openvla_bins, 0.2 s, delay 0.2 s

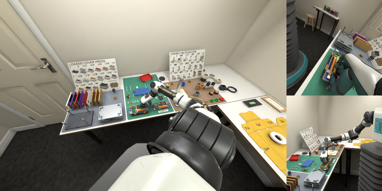R 16 111 816, -3 80 60, -98 10 -18, 17, tips 17 24 106, 17 69 108, 7 43 75, -10 40 66, -22 39 60. Base. Head -47 49. Camera 1505, 0 -65 -76

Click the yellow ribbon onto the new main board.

126 128 127 128 128 128 45 128 128 128 128 128 128 128 128 128 128 128 128 128 128 128 128 128 128 128 128
